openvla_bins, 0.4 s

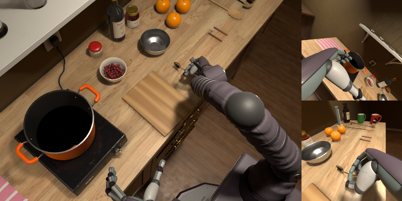R 157 -136 1355, -58 17 80, 51 -69 51, 0, tips 18 32 121, 18 46 123, 7 36 71, -9 34 62, -22 34 56. L -35 177 788, -9 -65 76, 98 -19 -5, 114, tips 15 24 137, 21 -109 141, 4 -109 141, -13 -110 136, -28 -111 118. Camera 1190, 3 -45 -89

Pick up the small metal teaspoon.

187 128 140 124 142 167 1 128 128 128 128 128 128 128 128 128 128 128 128 128 128 128 128 128 128 128 128 128 255 128 128 128 128 128 128 128 128 128 128 128 128 128 128 128
